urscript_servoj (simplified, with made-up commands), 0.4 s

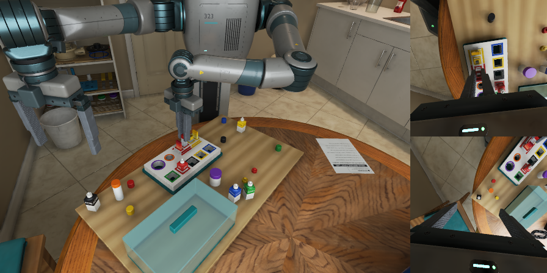R joints 93 57 -78 80 89 -104 45, 647 -480 1014, 0 0 -100, 35 94 0, 128. L joints 80 -9 -88 94 80 -94 52, 450 -194 855, 0 0 -100, 77 64 0, 16. Torso joints 655. Camera 1129 -252 1382, -78 15 -61, 17 99 3
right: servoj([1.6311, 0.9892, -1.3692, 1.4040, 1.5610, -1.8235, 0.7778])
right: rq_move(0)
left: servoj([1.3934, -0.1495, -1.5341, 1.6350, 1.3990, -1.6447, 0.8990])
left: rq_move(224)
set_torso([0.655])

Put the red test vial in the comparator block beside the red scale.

left: servoj([1.3791, -0.1466, -1.5467, 1.6345, 1.3836, -1.6341, 0.8967])
left: rq_move(240)
